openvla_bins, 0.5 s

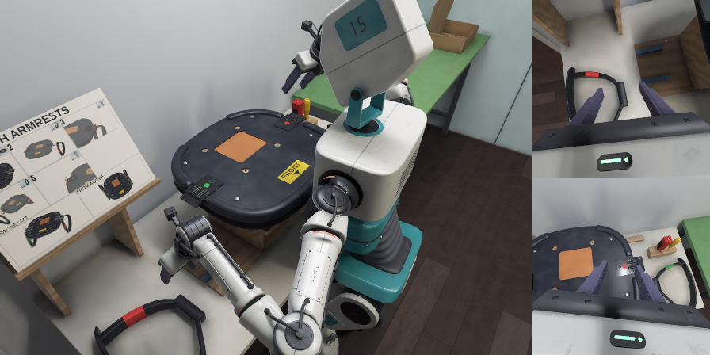R 94 -302 1228, -36 36 86, 81 -33 48, 64. L -234 243 994, -31 49 81, 65 -51 56, 84. Base. Camera 1057, -3 -75 -66

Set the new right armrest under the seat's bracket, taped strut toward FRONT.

144 140 108 121 151 115 119 127 187 162 110 134 117 151 128 128 128
